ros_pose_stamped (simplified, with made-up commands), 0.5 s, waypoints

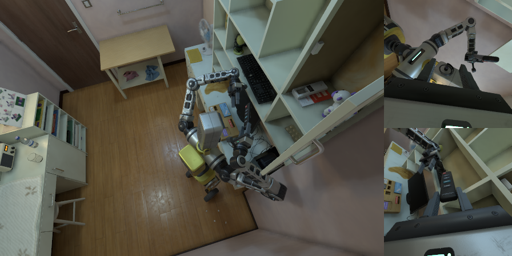R 228 -128 762, 83 54 -12, 33 -31 89, 40. L 343 52 664, -62 -74 -28, 3 -38 93, 58. Base. Camera -207 -332 1632, 22 39 -89, 79 -61 -8
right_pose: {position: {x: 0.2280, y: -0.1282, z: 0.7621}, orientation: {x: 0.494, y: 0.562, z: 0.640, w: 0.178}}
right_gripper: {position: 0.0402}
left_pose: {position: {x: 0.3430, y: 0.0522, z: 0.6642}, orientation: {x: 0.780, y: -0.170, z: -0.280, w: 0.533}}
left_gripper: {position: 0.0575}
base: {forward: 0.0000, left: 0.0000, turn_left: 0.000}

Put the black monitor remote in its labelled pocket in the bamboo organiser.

right_pose: {position: {x: 0.2274, y: -0.1292, z: 0.7625}, orientation: {x: 0.494, y: 0.559, z: 0.642, w: 0.178}}
right_gripper: {position: 0.0303}
left_pose: {position: {x: 0.3676, y: -0.0032, z: 0.7514}, orientation: {x: 0.735, y: -0.052, z: -0.340, w: 0.585}}
base: {forward: -0.0001, left: 0.0000, turn_left: 0.000}
